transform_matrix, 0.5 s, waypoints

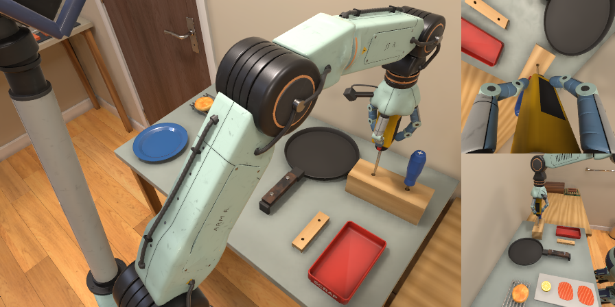R 557 22 209, 2 1 -100, 97 23 2, 40, tips 0 -25 145, 26 15 146, -25 15 146. Base. Camera -15 -277 768, 34 62 -70, 81 -58 -12
matrix: -0.233 0.972 0.015 0.557 0.972 0.233 0.010 0.022 0.006 0.017 -1.000 0.209; gripper: 0.040; thumb: 0.000 -0.025 0.145; index: 0.026 0.015 0.146; middle: -0.025 0.015 0.146
base: 0.000 0.000 0.000

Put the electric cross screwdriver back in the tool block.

matrix: -0.241 0.970 0.015 0.556 0.970 0.241 0.023 0.023 0.018 0.020 -1.000 0.182; gripper: 0.024; thumb: 0.000 -0.005 0.136; index: -0.016 0.000 0.119; middle: 0.017 0.001 0.119
